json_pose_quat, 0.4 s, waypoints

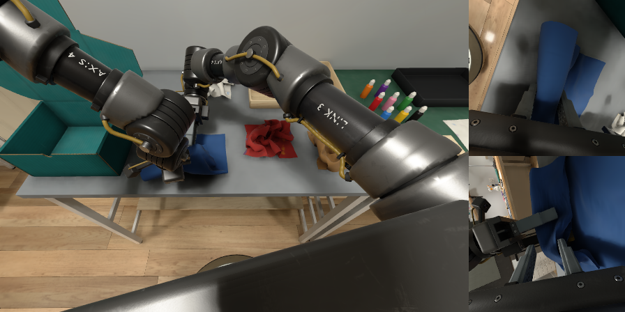R 496 21 71, -84 30 -46, 47 -6 -88, 37. L 456 77 29, 41 9 -91, 91 -2 41, 33. Base. Head -14 55. Camera 120 -17 514, 56 -14 -82, -24 -97 0
{"right": {"position": [0.496, 0.021, 0.071], "rotation": [0.439, -0.673, -0.526, 0.277], "gripper": 0.037}, "left": {"position": [0.456, 0.077, 0.029], "rotation": [0.114, 0.692, 0.690, 0.179], "gripper": 0.033}, "base": [0.000, 0.000, 0.000], "head": [-0.243, 0.961]}

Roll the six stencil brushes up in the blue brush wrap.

{"right": {"position": [0.497, 0.021, 0.072], "rotation": [0.441, -0.673, -0.525, 0.276], "gripper": 0.047}, "left": {"position": [0.455, 0.077, 0.029], "rotation": [0.113, 0.692, 0.690, 0.179], "gripper": 0.027}}
